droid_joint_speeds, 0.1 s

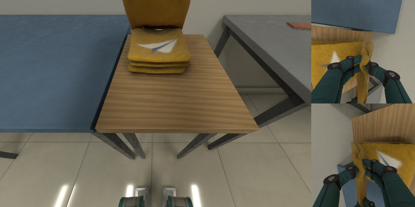R joints 91 46 -77 105 55 -79 -96, 555 -69 187, 59 1 -81, -81 0 -59, 1, tips 0 -13 146, 12 5 146, -12 5 147. L joints 101 44 -88 102 -120 72 89, 563 59 189, 59 1 -81, 81 1 59, 0, tips 0 9 146, 12 -8 147, -12 -8 146. Torso joints 483. Base. Head 0 55. Camera 180 0 227, 57 0 -82, 0 -100 0

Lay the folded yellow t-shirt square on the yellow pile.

[-0.11, 0.01, -0.07, 0.22, -0.16, -0.05, 0.21, 1.00, 0.000, 0.000, 0.000, 0.000, 0.000, 0.000, 0.000, 0.000, 0.000, -0.09, -0.01, -0.05, 0.19, -0.16, 0.05, 0.20, 1.00, 0.000, 0.000, 0.000, 0.000, 0.000, 0.000, 0.000, 0.000, 0.000, 0.000, 0.000, 0.000, 0.00, 0.00, 0.00]
